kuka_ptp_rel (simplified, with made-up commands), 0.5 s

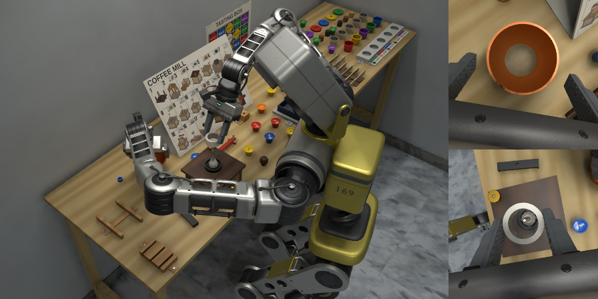R joints 117 33 -96 121 -72 60 13, 349 9 232, 12 44 -89, 96 -27 0, 47. L joints 95 26 -103 76 -74 55 -20, 567 52 100, 19 -41 -89, -91 -42 0, 110. Torso joints 320. Base. Camera -89 894 1140, 30 -65 -70, -91 -41 0

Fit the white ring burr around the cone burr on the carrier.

R: PTP_REL {A1 -3.40, A2 -0.73, A3 -5.14, A4 2.43, A5 -7.60, A6 -5.17, A7 2.89}
R: GRIP(36.6)
L: PTP_REL {A1 -0.05, A2 0.03, A3 -0.02, A4 0.04, A5 -0.04, A6 -0.08, A7 0.00}
